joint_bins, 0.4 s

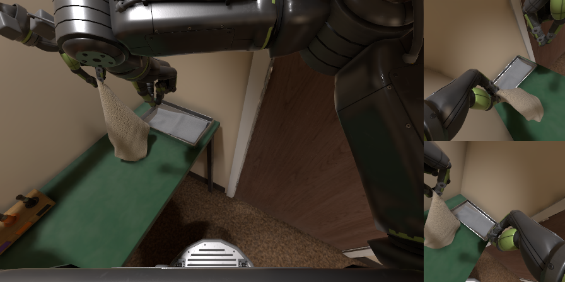R joints 115 -7 -89 89 78 -96 114, 428 145 290, 5 13 -99, 96 -29 1, 0, tips 13 42 124, 23 48 125, 6 53 125, -10 41 62, -21 40 56. L joints 111 65 -92 90 110 -71 -17, 509 314 288, -1 0 -100, -73 68 1, 0, tips 15 -41 124, 25 -50 126, 6 -51 125, -10 -43 56, -22 -42 51. Torso joints 391. Base. Head 0 52. Camera 98 3 553, 62 0 -79, 0 -100 0

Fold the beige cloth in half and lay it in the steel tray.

128 128 128 128 128 128 128 0 128 128 128 128 128 128 128 128 128 128 128 128 128 128 127 128 128 128 128 128 128 128 0 128 128 128 128 128 128 128 128 128 128 128 128 128 128 128 128 128 128 128 128 128
